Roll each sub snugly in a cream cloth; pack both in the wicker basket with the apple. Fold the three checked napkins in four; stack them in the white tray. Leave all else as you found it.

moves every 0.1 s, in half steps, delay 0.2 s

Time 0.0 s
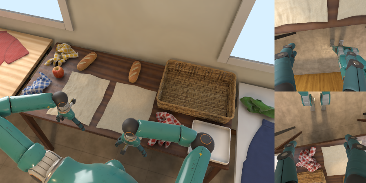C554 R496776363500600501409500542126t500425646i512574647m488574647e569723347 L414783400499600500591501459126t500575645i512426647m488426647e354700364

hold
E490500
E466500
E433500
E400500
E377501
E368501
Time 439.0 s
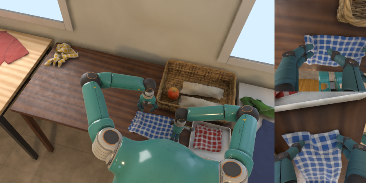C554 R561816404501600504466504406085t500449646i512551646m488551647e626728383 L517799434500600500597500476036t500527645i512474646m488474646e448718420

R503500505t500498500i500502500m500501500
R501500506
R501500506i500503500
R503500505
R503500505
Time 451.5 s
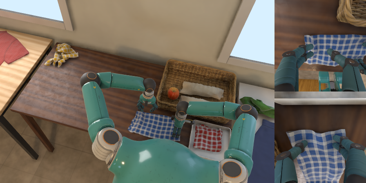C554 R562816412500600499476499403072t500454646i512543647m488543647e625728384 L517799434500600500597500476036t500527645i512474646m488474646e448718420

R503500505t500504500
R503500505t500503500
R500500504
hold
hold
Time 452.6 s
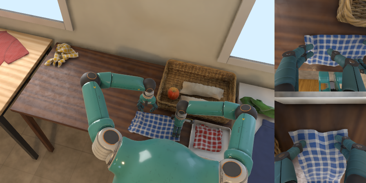C554 R562816412499600499476499403077t500452645i512546647m488546647e625728384 L517799434500600500597500476036t500527645i512474646m488474646e448718420

R493500475500506500500
R491500476500506500500
R492500477500506500500
R493500479500506500500
R495500485
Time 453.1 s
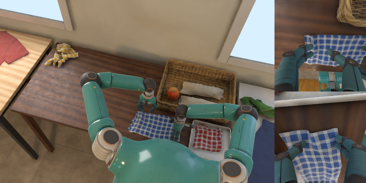C554 R560816406499600499470499404077t500452645i512546647m488546647e625728384 L517799434500600500597500476036t500527645i512474646m488474646e447718420

R498502492499502498500
hold
R500500500
hold
Rt500504500i500496500m500496500
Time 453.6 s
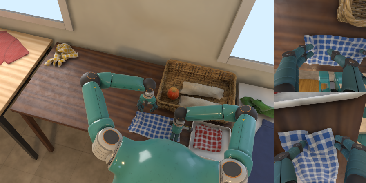C554 R559816402500600499467499406077t500452645i512546647m488546647e625729384 L517799434500600500597500476036t500527645i512474646m488474646e448718420

R500498500t500511500i500488500m500488500
R500496500t500511500i500488500
R500490500t500512500i500488500m500488500 L502500499
R500484500t500511500i500488500m500488500
R500478500500504500500t500503500i500498500m500497500 L505500497
R500470500500508500500t500513497i500490498m500490498 L509500496
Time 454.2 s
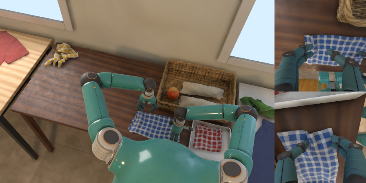C554 R559816402500600499467499406058t500462645i512536647m488537647e625728384 L517799434500600500597500476036t500527645i512474646m488474646e448718420

R499462498500512500500t500504500i500496500m500496500e504472500 L517500494
R498460496502514499500t500510498i500491498m500491498e504470500 L521500493
R498470496502520499500t500499502i500500501m500500501e504480500 L523500492
R497482495500524500500t500498501 L523500492
R497490495500528500500 L524500491500502500500
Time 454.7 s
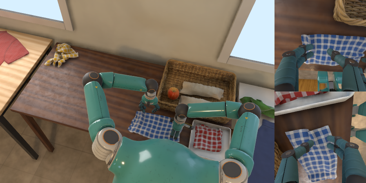C554 R559807402500600500459500409033t500475644i512525646m488525646e626722384 L521799432500600500597500476036t500527645i512474646m488474646e450718421

R498492492500532500500 L524498491
R497494488500534500500 L524500491500504500500
R497494488500532500500 L525500493
R497496488500532500500 L527500492500502500500e529496504
R496496486500534500500 L529500491500502500500
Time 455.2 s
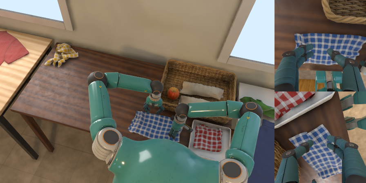C554 R558804400500600500439500421036t500473645i512526647m488526647e627722384 L526798430500600500597500475036t500527645i512474646m488474646e456719422

R496496486500534500500 L529500491500504500500
R496498486500532500500 L528502489
R495496489500532500500 L529500491500502500500
R495498489500532500500 L531500490500502500500
R496500491500532500500 L531500490500502500500
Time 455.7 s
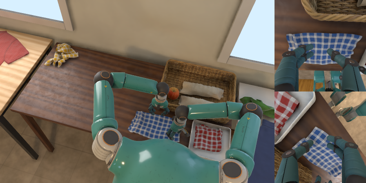C554 R557803397500600500416500446036t500473645i512526647m488526647e628723383 L535799428500600500596500472036t500527645i512474646m488474646e463719423

R498500490500532500500 L531500490500504500500
R498498492500534500500e499500503 L533500489
R497500495500534500500e499500503 L533500489502502499500
R496502497498532501500 L534502488502504499500
R496500497500532500500 L535504490500504500500
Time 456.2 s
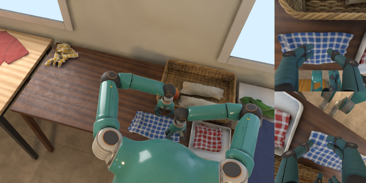C554 R556802394500600500403500474036t500473645i512526647m488526647e627724383 L543799425500600500595500470036t500527645i512474646m488474646e471721424

R497502495500532500500 L536510488500504500500
R496504495500532500500 L536512488500504500500
R496506497500534500500 L538514487500504500500
R497506499500534500500 L538514487500504500500
R497506499500532500500 L541514488
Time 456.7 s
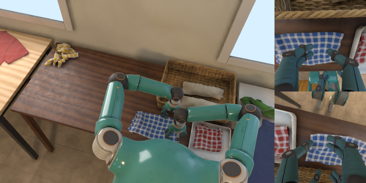C554 R556803393500600500400500504036t500473645i512526647m488526647e627726383 L553800422500600500594500467036t500527645i512474646m488474646e481723424

R497506499500530500500 L539514489500502500500
R497506499500526500500 L533514489500504500500
R498504501500520500500 L523510492
L513504494
hold
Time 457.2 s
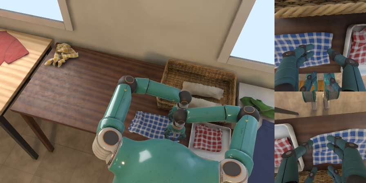C554 R555804393500600500405500533036t500473645i512526647m488526647e627729383 L563804419500600500593500464036t500527645i512474646m488474646e491726422

R500500500500500500500 L500500500
hold
L501500502
R504504509500498500500 L503500512500498500500
R511508519500496500500 L506498522500496500500
R518514529500492500500 L510498531500494500500
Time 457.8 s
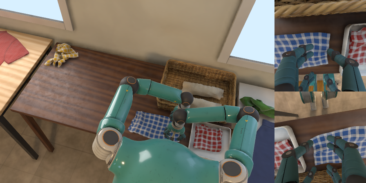C554 R555805393500600500407500537036t500473645i512526647m488526647e627729383 L564805418500600500593500463036t500527645i512474646m488474646e493727421

R520518533500490500500 L512496536500492500500
R516520526500490500500 L510496531500490500500
R509522515500492500500 L505498520500492500500
R503522507e496504500 L503500507
R501522502 L501500502502498499500
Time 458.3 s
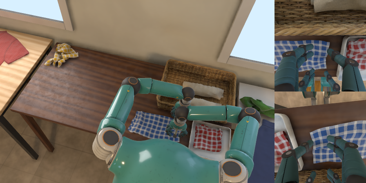C554 R559808399500600500405500530036t500473645i512526647m488526647e628730382 L567804426500600500595500469036t500527645i512474646m488474646e495727421

R501520502
R499522498
R500518500
R500514500
R500508500
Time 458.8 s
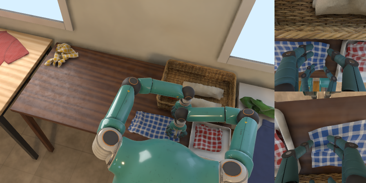C554 R559814400500600500404500529036t500473645i512526647m488526647e628733381 L567804427500600500596500471036t500527645i512474646m488474646e495727421

R500504500
hold
hold
R497500495 L498502496
R496500491 L498504490
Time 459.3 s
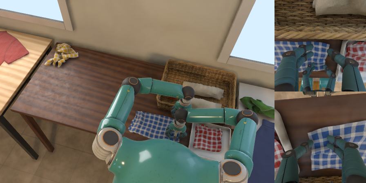C554 R559816401500600500404500529036t500473645i512526647m488526647e627734381 L567804427500600500596500471036t500527645i512474646m488474646e495727421

R494500487500502500500 L495508485500502500500
R492500484 L494508483
R491500480500502500500 L492510482498502501500
R491500480500502500500 L491510480
R492500482 L493510479500502500500
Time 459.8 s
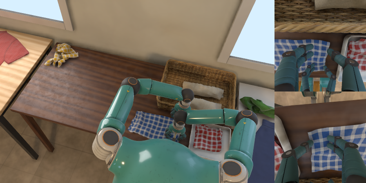C554 R558816398500600500404500530036t500473645i512526647m488526647e627735381 L566805424500600501596500470036t500527645i512474646m488474646e494727421

R493500481500502500500 L493508481
R495500485 L495506485500502500500
R495500489500502500500 L496504491500502500500
L497502495
L499502498
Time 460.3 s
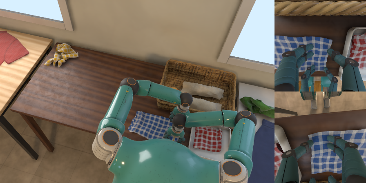C554 R556816393500600500405500531036t500473645i512526647m488526647e626736381 L564808419500600500595500469036t500527645i512474646m488474646e493728421

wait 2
Rt500504500i500496500m500495500
Rt500505500i500495500
Ri500495500m500495500
Rt500505500i500495500m500494500
Rt500505500i500495500m500495500
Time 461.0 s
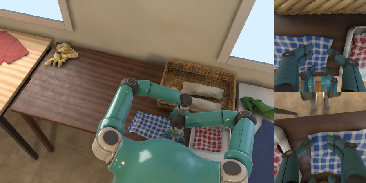C554 R556816392500600500405500532031t500475645i512523647m488523647e626736381 L564808418500600500595500468036t500527645i512474646m488474646e493729421

Ri500495500m500494500
Rt500505500i500495500m500494500
Rt500505500i500495500m500494500
Ri500495500m500494500
Rt500505500i500495500m500494500
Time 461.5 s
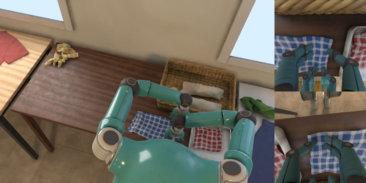C554 R556816392500600500405500532018t500481645i512517647m488517647e626736381 L564808418500600500595500468036t500527645i512474646m488474646e493729421

Rt500505500i500495500m500494500
Ri500495500m500494500
Rt500505500i500495500m500494499
Rt500505500i500494500m500494499
Ri500494499m500494499
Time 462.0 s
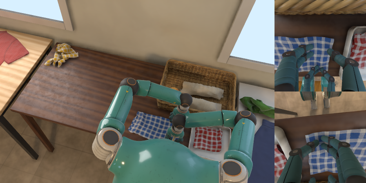C554 R556816392500600500405500532002t500489645i512510647m488508647e626736381 L564808418500600500595500468036t500527645i512474646m488474646e493729421

Rt500505500i500494500
Rt500505500i500495500m500497500
Rt500506500
Rt500504498i500497498m500496498
Rt500508496i500493497m500493497
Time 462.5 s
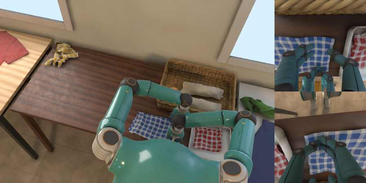C554 R556816392500600500405500532000t500494646i512503647m488503647e626736381 L564808418500600500595500468036t500527645i512474646m488474646e493729421

R500502500t500509495i500492496m500492496
Rm500493497
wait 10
R500502500
hold
hold
hold
hold
hold
R500498500 L500498500
R500496500
R500490500 L498494501
R500486500 L496490502
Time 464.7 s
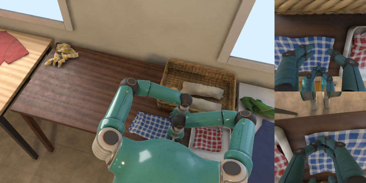C554 R556816392500600500405500532000t500496646i512502647m488501647e626736381 L564808418500600500595500468036t500527645i512474646m488474646e493729421

R501482502t500508497i500493497 L499486503
R501482502 L499486503
R499480503 L500480504
R497478504t500499500i500502500m500503500 L498478505
R497480504 L498478505
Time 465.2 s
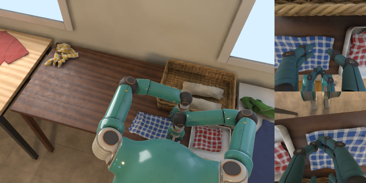C554 R556812393500600500405500532000t500496646i512502647m488501647e627734382 L563805419500600500595500468036t500527645i512474646m488474646e492727421

R497486504 L499484503
Ri500500499 L501490502
hold
Rt500500499i500499499
Rt500501500
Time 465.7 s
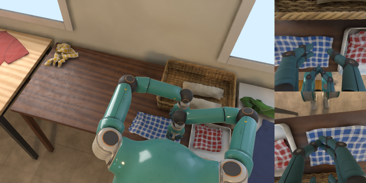C554 R555808393500600500405500532000t500495646i512505647m488503647e627732382 L563801420500600500595500468036t500527645i512474646m488474646e491724422

Rt500501499m500500499
Rt500502499i500498499m500499499
Rm500499500
Rm500499500
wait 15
Rt500501500
hold
Rm500500499
Rt500500499m500501500
hold
Rt500501499m500499500
Rt500502499i500497499
Ri500498500 L498500501
R501496502500494500500t500488503i500512503m500513503 L494500501
R502492504500488500500t500461505i500534505m500539505 L486498504
R504488505500482500500t500448502i500549502m500556501 L478496506
R504486505500478500500t500457499i500548497m500545498 L473496508
R504486505500476500500t500472495m500529495 L471496509
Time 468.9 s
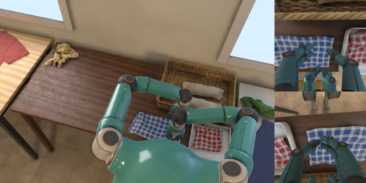C554 R555808394500600500404500529001t500490646i512508648m488508647e627731382 L562800420500600500595500468036t500527645i512474646m488474646e490724422

R505486506500474500500i500517496 L471496509
R505486506500474500500t500493498 L472496506
R504488505500476500500 L472496506
R504490505500476500500t500499500 L475496507
R504494505500474500500e501484502 L477498507
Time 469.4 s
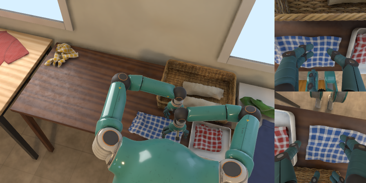C554 R556804395500600500400500508105t500438646i512560647m488561647e628727382 L555799422500600500595500468036t500527645i512474646m488474646e482723424

R504496505500474500500 L477498507
R504498505500474500500 L478500506
R505498506500476500500 L479500507
R507500506500476500500 L478500506
R506500504500474500500 L478500506
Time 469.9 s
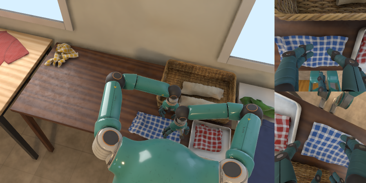C554 R558802396500600500402500482108t500437645i512562646m488562646e628724383 L548799424500600500595500468036t500527645i512474646m488474646e476722424

R504502505500474500500 L478500506e480490500
R504502505500476500500 L480500505
R504502505500476500500 L481500507
R506500504500474500500 L480500505
R506500504500474500500 L478500506
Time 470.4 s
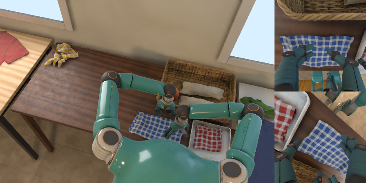C554 R559802398500600500409500459108t500437645i512562646m488562646e629723382 L542798426500600500595500468036t500527645i512474646m488474646e471720424

R504502505500474500500 L480500505
R504502505500474500500 L480500505
R506502504500476500500 L480500505
R506502504500476500500 L482500504
R504502505500474500500 L484500503
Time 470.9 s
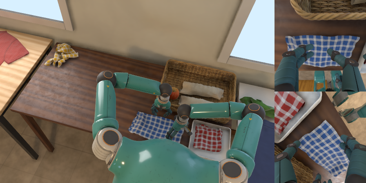C554 R560803399500600500420500441108t500437645i512562646m488562646e630722382 L537799427500600500595500468036t500527645i512474646m488474646e465720424

R504502505500474500500 L485500505
R504504503500476500500 L485500505
R504504503500476500500 L486500504
R504504503500474500500 L488500503
R504504503500474500500 L488500503
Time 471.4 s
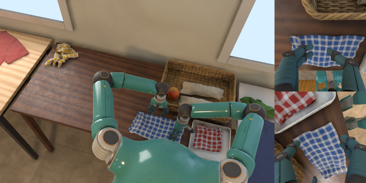C554 R562803400500600500436500423108t500437645i512562646m488562646e630721382 L533798428500600500595500468036t500527645i512474646m488474646e461719423

R503504501500476500500 L490500502
R503504501500476500500 L492500502
R503504501500474500500 L494500501
R501506502500476500500
R501508502500482500500 L498500501
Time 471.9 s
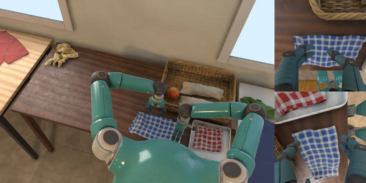C554 R563804400500600500457500410108t500437645i512562646m488562646e630721382 L529799429500600500595500468036t500527645i512474646m488474646e459719423

R500510500500488500500
R499516498500494500500
R499522498e495508503
R500522500
R501516502
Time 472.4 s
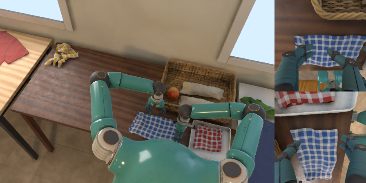C554 R563807400500600500472500404108t500437645i512562646m488562646e630722382 L529799429500600500595500468036t500527645i512474646m488474646e458719423

hold
hold
hold
R500504500
R500510500
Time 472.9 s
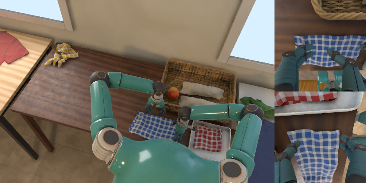C554 R563810401500600500471500404108t500437645i512562646m488562646e629724382 L529799429500600500595500468036t500527645i512474646m488474646e458719423

R498516501
R498518501
R500516500
R500514500
R500512500
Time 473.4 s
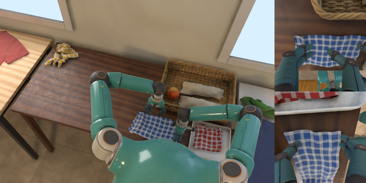C554 R563814401500600500471500404108t500437645i512562646m488562646e629726382 L529799429500600500595500468036t500527645i512474646m488474646e458719423

R500510500
R500506500
R500504500
hold
hold
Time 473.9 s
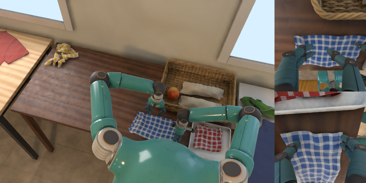C554 R563816401500600500471500404108t500437645i512562646m488562646e628728382 L529799429500600500595500468036t500527645i512474646m488474646e458719423

hold
R499500498t500509500i500491500m500491500
R498500496t500513500i500488500m500487500
R497500495i500488500m500487500
R497500493t500507500i500495500m500495500
R498500492t500504500i500496500m500496500
R498500492t500498501i500495500m500495500
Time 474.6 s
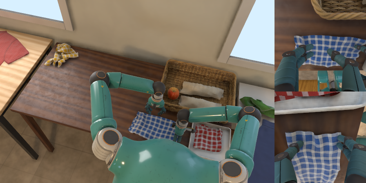C554 R562816400500600500471500404087t500447645i512552646m488551646e628728382 L529799429500600500595500468036t500527645i512474646m488474646e458719423

R499500494t500511501i500485500m500485500
R497500495t500524498i500476498m500476498
R497500495
R499502494t500494499i500510500m500510500
R500502496
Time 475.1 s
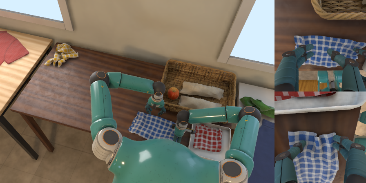C554 R562816398500600500471500404063t500457646i512538646m488537646e628728382 L529798429500600500595500468036t500527645i512474646m488474646e458719423

R499500498
Ri500510500m500511500
Rt500498500m500507500
Ri500501500
hold
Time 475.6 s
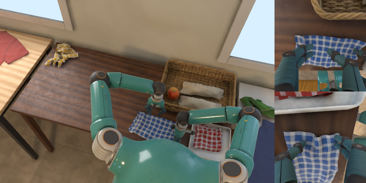C554 R562817397500600500471500404076t500452645i512546646m488545646e628729382 L529799429500600500595500468036t500527645i512474646m488474646e458719423

hold
Rm500498500
R500500500498500501500
R501498502492500502500
R500496504490500502500m500498500
R500498504495500503500
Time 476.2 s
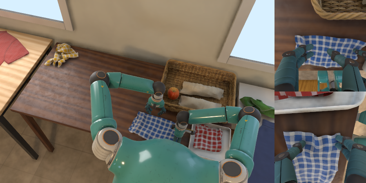C554 R562817397500600499471499404080t500451645i512548646m488549646e628729382 L529799429500600500595500468036t500527645i512474646m488474646e458719423

hold
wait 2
R501500502t500504500i500495500m500495500
R503500505
R503500507i500495500m500495500
R501500506t500503500i500495500m500495500
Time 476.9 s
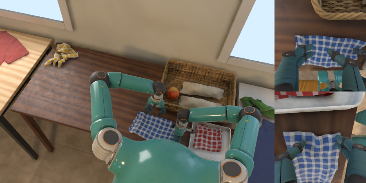C554 R562816398499600495471495404078t500452645i512547646m488547646e628728382 L529799429500600500595500468036t500527645i512474646m488474646e458719423

R500500504i500495500m500496500
R502500504t500505500
R501500502t500510500i500493500m500493500
Rt500519497i500486498m500486498
Rt500520496i500484497m500483497
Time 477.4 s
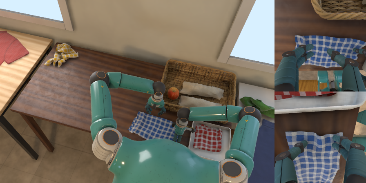C554 R562816399499600495471495404067t500456645i512540646m488540646e628728382 L529799429500600500595500468036t500527645i512474646m488474646e458719423

Rt500513497i500488498m500488498
Rt500490502i500508501m500507501
R500502500502500499500t500483503i500514502m500514502
R499504498508500498500i500513502
R498504496508500498500m500507501
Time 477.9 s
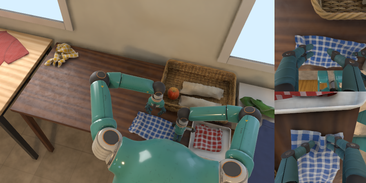C554 R562816399499600495471495404033t500475643i512526645m488525645e628728382 L529799429500600500595500468036t500527645i512474646m488474646e458719423

hold
hold
Rm500502500
R501500502t500492500i500508500m500510500
R502500504502500499500t500490500i500511500m500515500
R501502506504500498500m500515500
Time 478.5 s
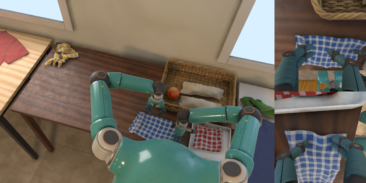C554 R562817399499600499471499404061t500460645i512538647m488538646e628728382 L529799429500600500595500468036t500527645i512474646m488474646e458719423

R501502506t500493500m500508500
R501502506t500497500i500503500m500502500
R503502505t500499500i500502500m500499500
R503502505m500498500
R503500505m500497500
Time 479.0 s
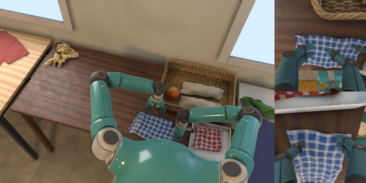C554 R562817401500600500471500404084t500449645i512549646m488552646e628728382 L529799429500600500595500468036t500527645i512474646m488474646e458719423

Rm500497500
Rt500501500i500499500m500499500
Rt500504500i500496500m500497500
Rt500507500i500494500m500495500
hold
